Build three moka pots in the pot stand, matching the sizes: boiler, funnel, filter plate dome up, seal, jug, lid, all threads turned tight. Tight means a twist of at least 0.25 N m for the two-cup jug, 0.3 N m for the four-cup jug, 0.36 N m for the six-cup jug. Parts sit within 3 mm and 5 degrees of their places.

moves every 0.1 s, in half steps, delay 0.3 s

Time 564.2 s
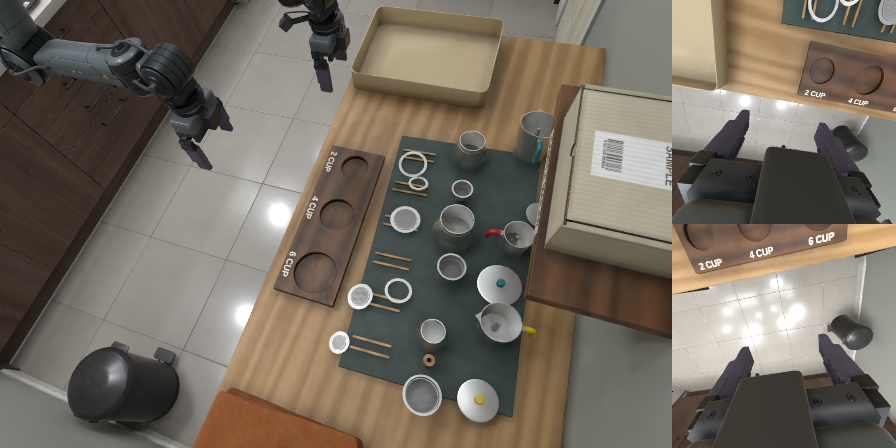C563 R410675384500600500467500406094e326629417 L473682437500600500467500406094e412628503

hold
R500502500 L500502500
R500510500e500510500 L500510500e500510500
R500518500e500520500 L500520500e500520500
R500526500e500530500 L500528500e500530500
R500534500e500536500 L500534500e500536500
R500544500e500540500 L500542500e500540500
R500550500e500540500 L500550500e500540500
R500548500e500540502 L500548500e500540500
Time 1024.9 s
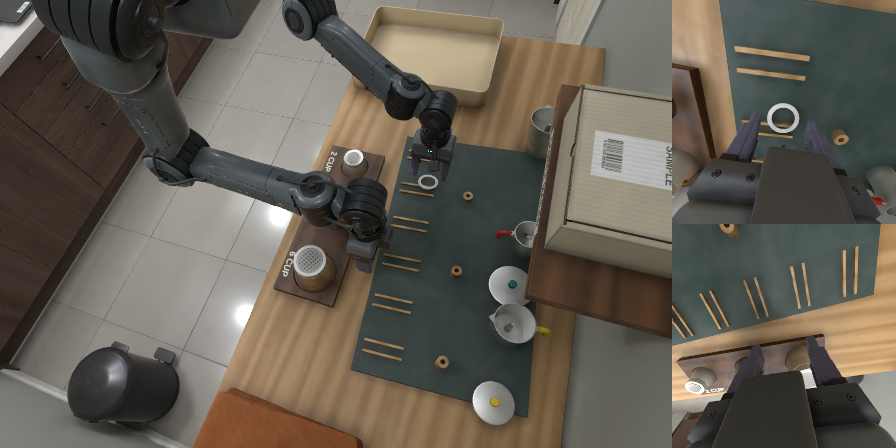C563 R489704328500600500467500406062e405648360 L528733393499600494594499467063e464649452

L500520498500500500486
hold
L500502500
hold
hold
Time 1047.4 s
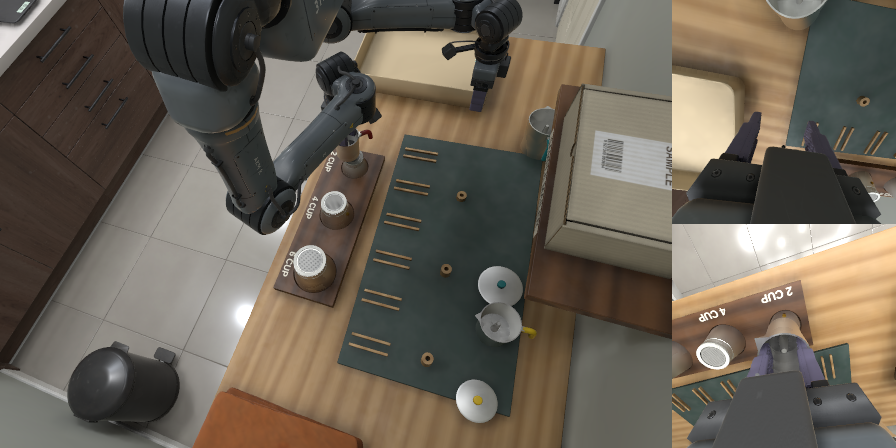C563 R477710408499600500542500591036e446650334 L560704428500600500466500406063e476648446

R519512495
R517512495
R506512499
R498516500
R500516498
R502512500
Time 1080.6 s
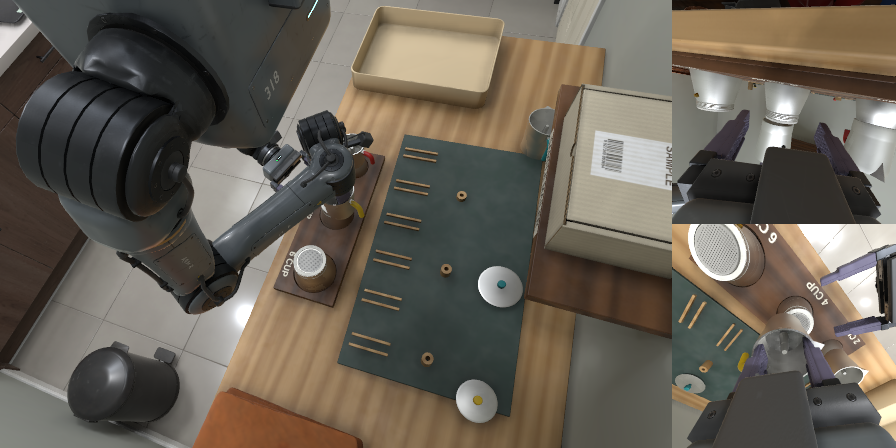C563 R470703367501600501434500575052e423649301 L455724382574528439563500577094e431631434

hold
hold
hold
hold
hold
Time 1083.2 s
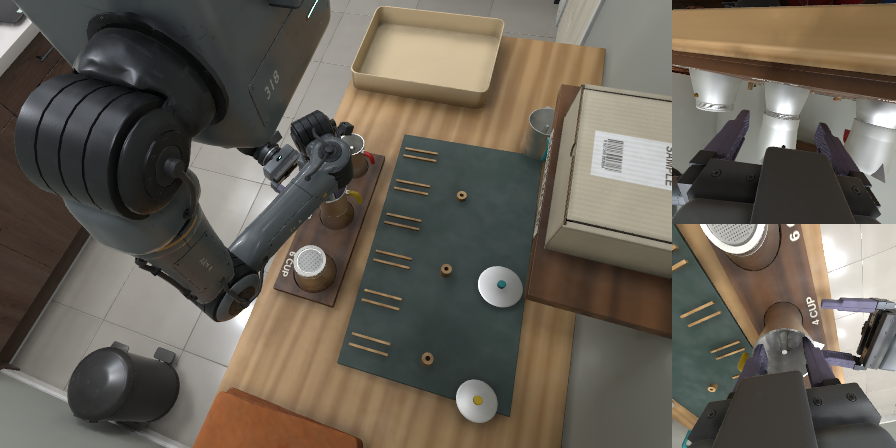C563 R467709371500600501412500548052e432650298 L455724382574528439563500577094e431631434

R500504500500556500500
R500506500500582500500
R500506500500602500500
R500506500500610500500
R500506500500612500500
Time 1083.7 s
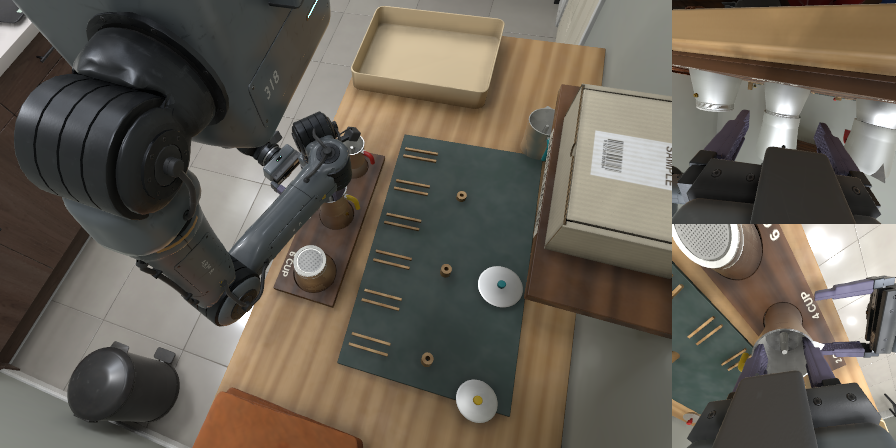C563 R467710372500600501430499571052e433650296 L455724382574528439563500577094e431631434

R500506500500612500500
R500506500500610500500
R500506500500610500500
R502506500500612500500
R502506500500612500500
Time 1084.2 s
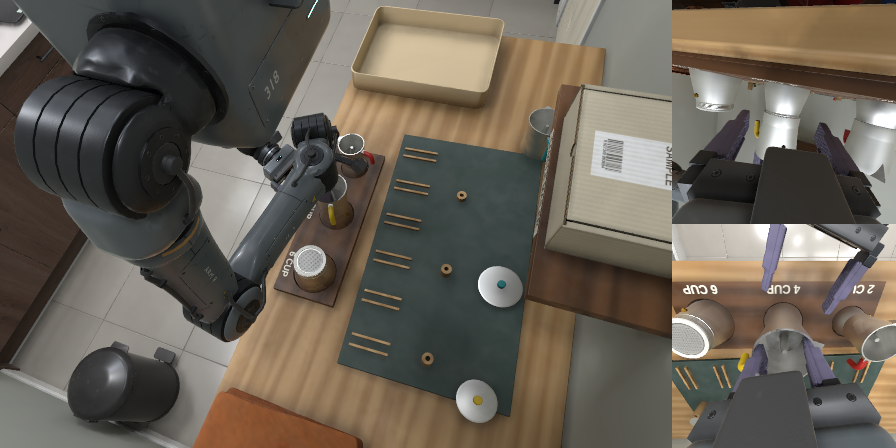C563 R467710372501600501535499594052e435650289 L455724382574528439563500577094e431631434

R502506500500612500500
R502506500500612500500
R502506500500610500500
R502506498500610500500
R502506498500610500500
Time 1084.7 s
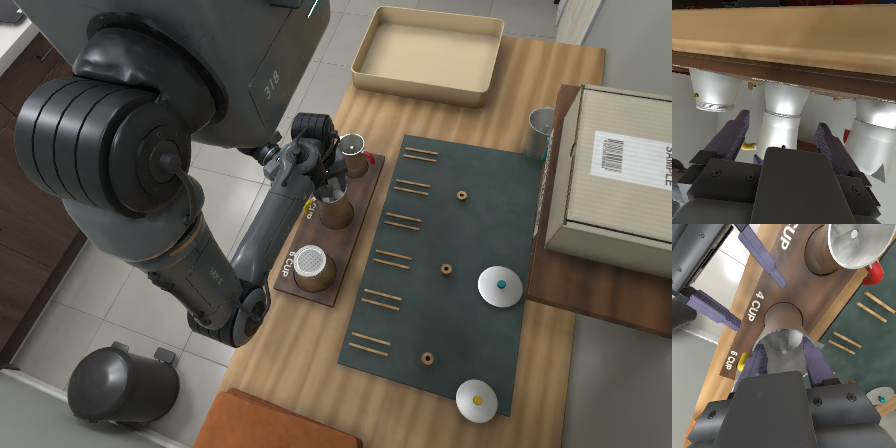C563 R467710372501600499597499526052e436650287 L455724382574528439563500577094e431631434

R502506498500612500500
R502506498500612500500
R500506498500612500500
R500506498500610500500
R500506498500610500500
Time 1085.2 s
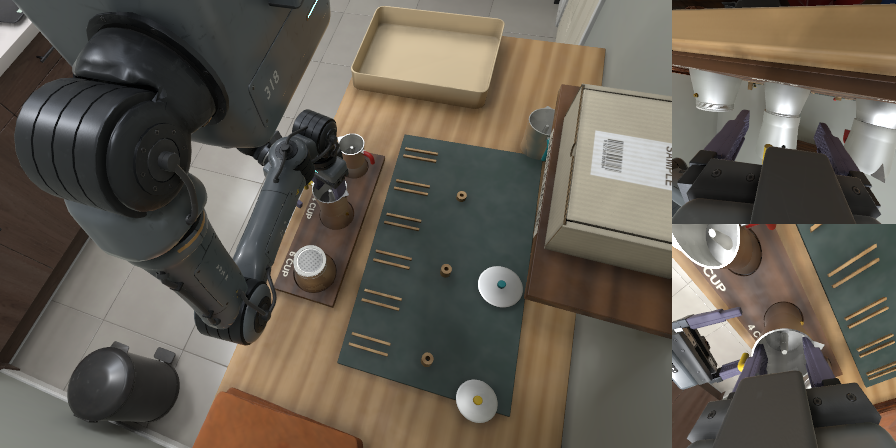C563 R467710372500600499570499429052e439650288 L455724382574528439563500577094e431631434

R500506498500612500500
R500506498500612500500e509502519
R500506498500610500500
R500506498500610500500
R498506498500612500500
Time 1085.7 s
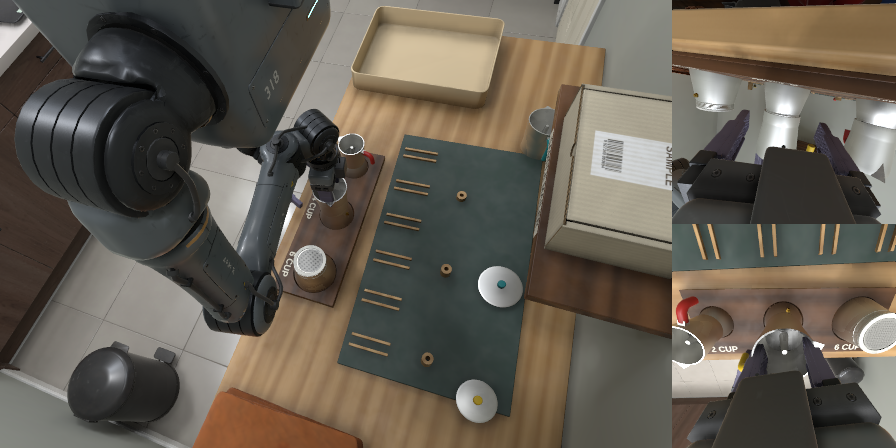C563 R467710372499600499474499404052e441650290 L455724382574528439563500577094e431631434

R498506498500612500500e498502512
R498506498500612500500e490500504
R498506500500610500500e488500500
R498506500500610500500e488500498
R498506500500610500500e490500500
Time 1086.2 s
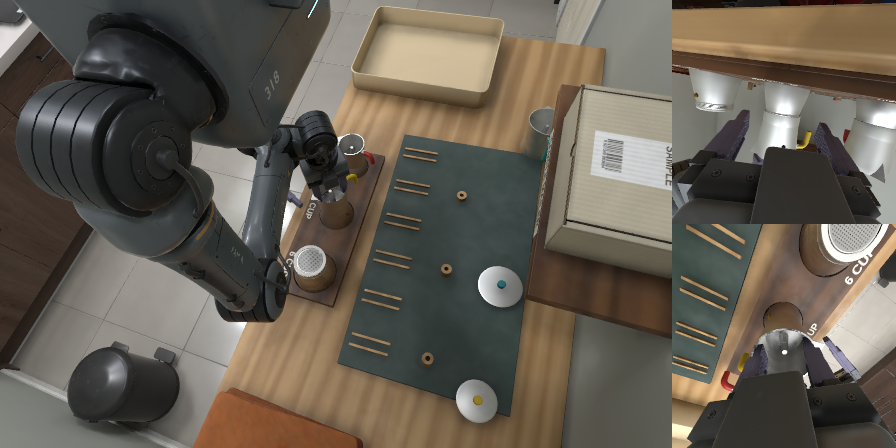C563 R467710372499600500403499475052e445650295 L455724382574528439563500577094e431631434

R498506500500608500500
R500506500500592500500e495500509
R500506500500572500490
R500506500500542500500
hold
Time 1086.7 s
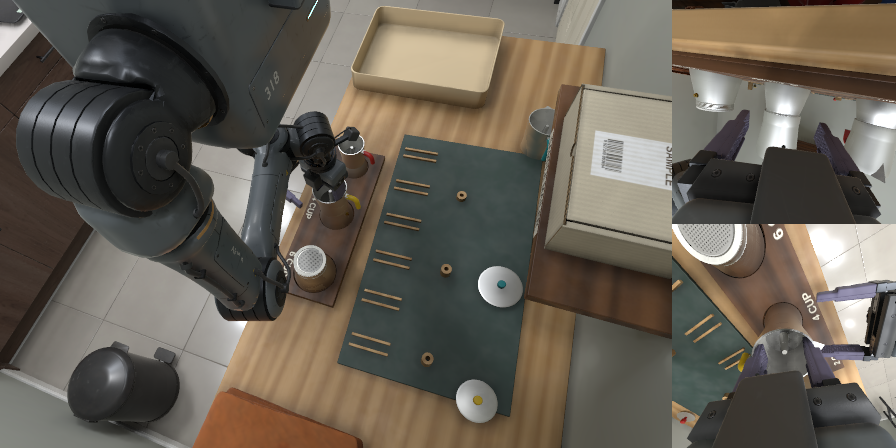C563 R467710372500600501433499574052e445651295 L455724382574528439563500577094e431631434

R498504500500502500491
hold
R502500500500500500503
hold
hold
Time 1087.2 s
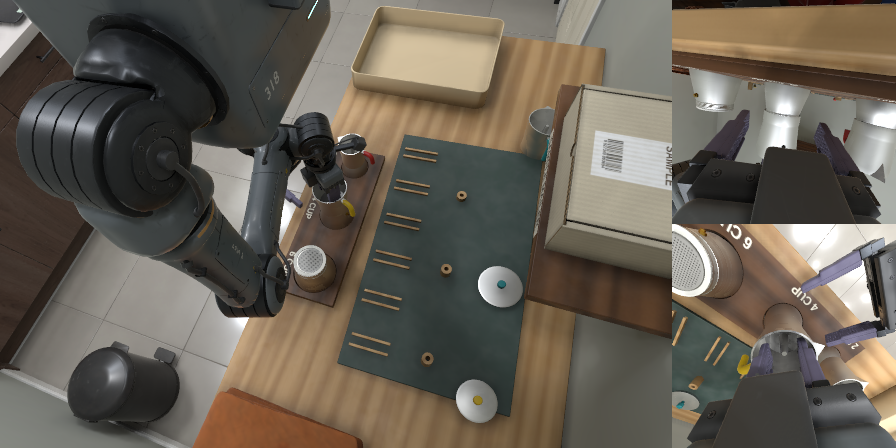C563 R467711372500600501448499585037e445651296 L455724382574528439563500577094e431631435

hold
hold
hold
hold
R500496498500470500500
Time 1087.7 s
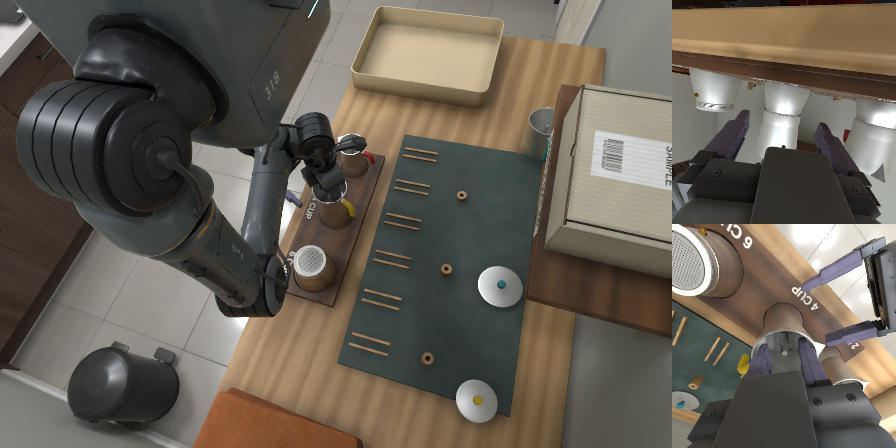C563 R467711372500600501448499585040e444651297 L455724382574528439563500577094e431631434

R500494498500438500500
R500496498500412500500
R500498500500394500500
R500500500500388500500
R502500500502386500500
R502500500502384500500
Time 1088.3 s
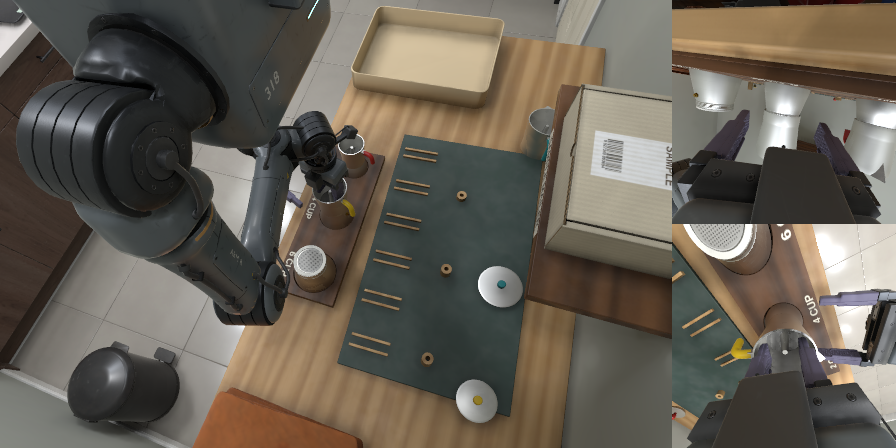C563 R467710371500600500407500537040e444650292 L455724382574528439563500577094e431631434

R500500500500384500500
R500500502500386500500
R502500502500386502500
R500500502500384500500
R500500500500384500500
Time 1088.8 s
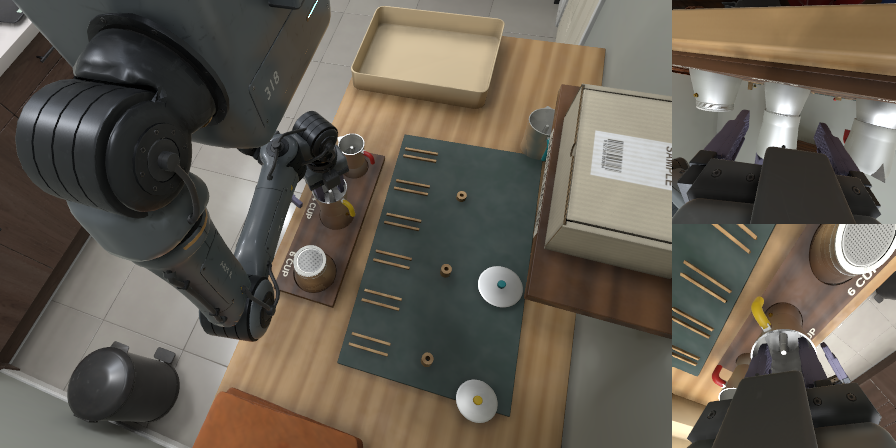C563 R467710371500600500418499443040e440650289 L455724382574528439563500577094e431631434

R500500500500386500500
R500500502500386500500
R500500502500386500500
R500500502500384502500
R498500502500384502500
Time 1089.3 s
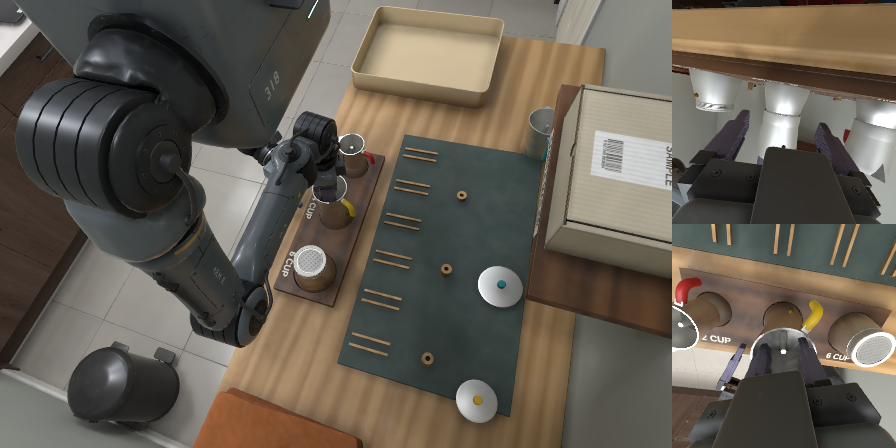C563 R467710372500600499514499401040e437650287 L455724382574528439563500577094e431631434

R498500502500386500500
R500500500500386500500
R500500500500386500500
R498500500500384500500
R498500500500384500500
